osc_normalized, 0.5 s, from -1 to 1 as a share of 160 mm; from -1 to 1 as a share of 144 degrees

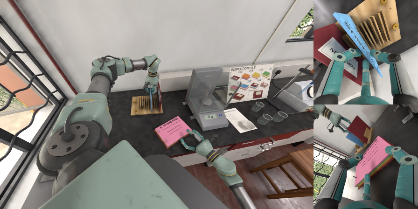R 461 137 941, 25 96 -10, 7 -12 -99, 74, tips 0 -16 152, 51 30 147, -49 34 147. L 527 529 1027, 1 15 -99, -75 65 9, 24, tips 0 20 146, 17 -10 147, -17 -10 147. Base. Head 43 45. Camera 86 58 1529, 51 48 -71, 68 -73 0

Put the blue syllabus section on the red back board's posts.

[-0.009, -0.023, 0.003, 0.000, 0.000, 0.000, 0.04, 0.000, 0.050, -0.028, 0.000, 0.000, 0.000, -0.017, -0.020, 0.000, 0.000, 0.000, 0.000, 0.000, 0.000, 0.000, 0.67, 0.000, 0.000, 0.000, 0.000, 0.000, 0.000, 0.000, 0.000, 0.000, 0.000, 0.000, 0.000, 0.000, 0.000]
